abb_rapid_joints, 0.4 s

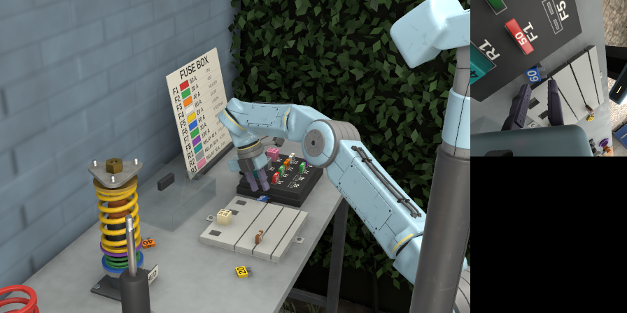R joints -1 65 20 42 -68 118 -141, 701 42 59, -29 -26 -92, -83 -41 38, 29. Torso joints 394. Base. Camera -517 670 819, 82 -37 -44, -40 -91 1
MoveAbsJ [-1.3,65.0,19.6,42.2,-68.2,117.6,-141.1], vmax, fine, tool0;
g_MoveTo 28.7;
Set_torso [394.4];
Set_base [0.0,0.0,0.0];

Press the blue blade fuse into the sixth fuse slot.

MoveAbsJ [-1.2,65.7,19.6,41.5,-67.9,117.5,-140.9], vmax, fine, tool0;
Set_base [-0.1,0.1,0.0];
